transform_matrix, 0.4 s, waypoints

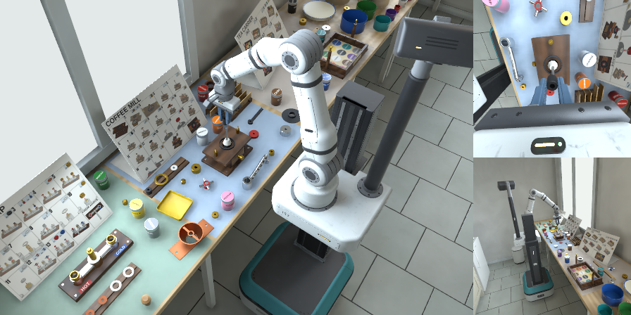R 28 -423 233, 0 0 -100, 2 -100 0, 19. Base. Camera 895 287 1410, -50 -37 -78, -60 80 0
matrix: 1.000 0.023 -0.002 0.028 0.023 -1.000 -0.001 -0.423 -0.002 0.001 -1.000 0.233; gripper: 0.019
base: 0.000 0.000 0.000

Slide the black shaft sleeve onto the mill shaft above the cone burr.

matrix: 1.000 0.004 -0.001 0.019 0.004 -1.000 -0.005 -0.423 -0.001 0.005 -1.000 0.231; gripper: 0.014
